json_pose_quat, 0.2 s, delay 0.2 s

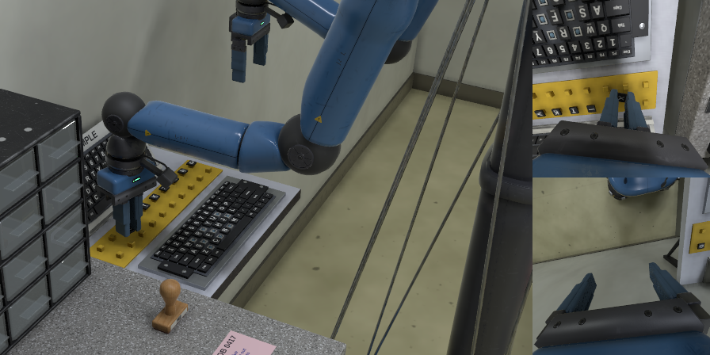R 512 -260 146, 0 0 -100, 0 100 0, 94. L 500 254 41, 1 0 -100, 29 96 0, 16. Base. Camera -233 1360 952, 33 -79 -52, -91 -42 5
{"right": {"position": [0.512, -0.260, 0.146], "rotation": [0.001, 0.000, -1.000, 0.000], "gripper": 0.094}, "left": {"position": [0.500, 0.254, 0.041], "rotation": [0.003, 0.147, 0.989, 0.000], "gripper": 0.016}, "base": [0.000, 0.000, 0.000]}

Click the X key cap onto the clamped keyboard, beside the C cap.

{"right": {"position": [0.511, -0.260, 0.146], "rotation": [0.000, 0.000, -1.000, 0.000]}, "left": {"position": [0.417, 0.228, 0.045], "rotation": [0.002, 0.482, 0.876, 0.001], "gripper": 0.014}}
